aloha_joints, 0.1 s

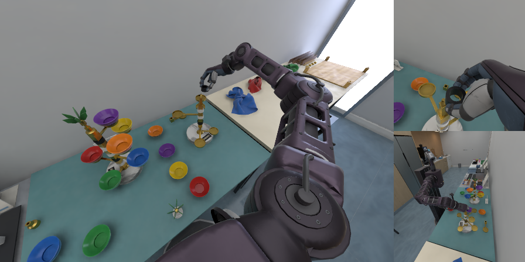R joints 83 74 -74 70 117 -62 1, 538 -397 331, 0 53 -85, 100 0 0, 27, tips 13 19 104, 19 58 105, 6 59 105, -8 36 47, -18 35 43. Torso joints 681. Base. Head -36 49. Camera 114 -49 659, 53 -38 -76, -58 -81 0
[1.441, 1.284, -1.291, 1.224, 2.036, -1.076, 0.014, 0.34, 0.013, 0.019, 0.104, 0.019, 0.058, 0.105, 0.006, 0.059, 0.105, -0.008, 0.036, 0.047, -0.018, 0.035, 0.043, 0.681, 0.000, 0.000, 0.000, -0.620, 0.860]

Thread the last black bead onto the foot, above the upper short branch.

[1.443, 1.285, -1.291, 1.226, 2.032, -1.075, 0.018, 0.15, 0.014, 0.031, 0.101, 0.019, 0.051, 0.104, 0.006, 0.053, 0.103, -0.008, 0.035, 0.047, -0.018, 0.035, 0.043, 0.681, 0.000, 0.000, 0.000, -0.619, 0.860]
